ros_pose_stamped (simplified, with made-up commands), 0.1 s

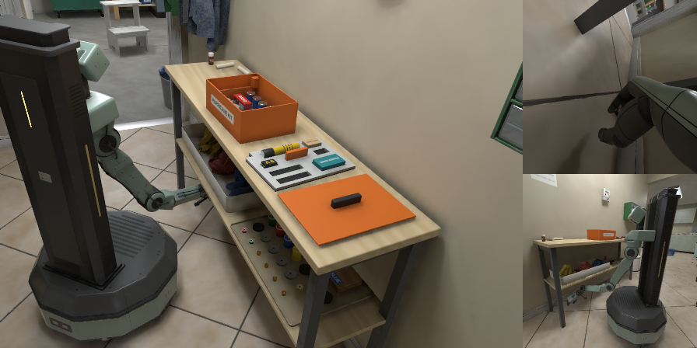R 703 -200 52, 31 -39 -87, 79 61 0, 23, tips 19 27 149, 20 86 150, 8 52 90, -13 48 80. Base. Camera -956 -961 1471, 80 26 -55, 34 -94 6
pose: {position: {x: 0.7031, y: -0.1998, z: 0.0516}, orientation: {x: 0.427, y: 0.867, z: -0.113, w: 0.232}}
gripper: {position: 0.0230}
thumb: {thumb_x: 0.0193, thumb_y: 0.0267, thumb_z: 0.1485}
index: {index_x: 0.0198, index_y: 0.0855, index_z: 0.1498}
middle: {middle_x: 0.0082, middle_y: 0.0520, middle_z: 0.0900}
ring: {ring_x: -0.0134, ring_y: 0.0485, ring_z: 0.0798}
base: {forward: 0.0000, left: 0.0000, turn_left: 0.000}

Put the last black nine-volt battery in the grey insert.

pose: {position: {x: 0.7029, y: -0.2000, z: 0.0510}, orientation: {x: 0.427, y: 0.867, z: -0.113, w: 0.231}}
gripper: {position: 0.0231}
thumb: {thumb_x: 0.0194, thumb_y: 0.0266, thumb_z: 0.1485}
index: {index_x: 0.0199, index_y: 0.0861, index_z: 0.1500}
middle: {middle_x: 0.0082, middle_y: 0.0520, middle_z: 0.0901}
ring: {ring_x: -0.0134, ring_y: 0.0485, ring_z: 0.0804}
base: {forward: 0.0442, left: 0.0000, turn_left: -0.001}
